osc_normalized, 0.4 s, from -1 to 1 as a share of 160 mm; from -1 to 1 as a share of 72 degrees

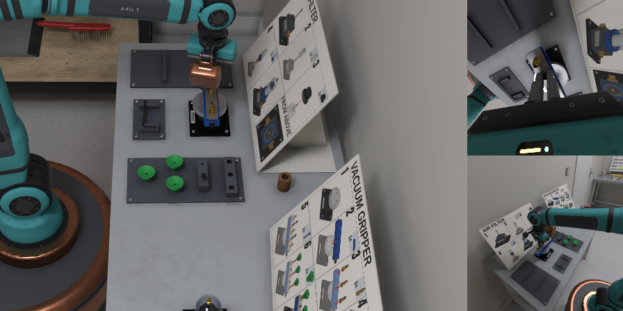R 544 41 105, 0 0 -100, 96 -29 0, 8. Camera 342 -1339 1370, 13 66 -74, 99 -12 7

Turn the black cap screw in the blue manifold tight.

[0.002, 0.003, 0.000, 0.000, 0.001, -0.468, 0.99]
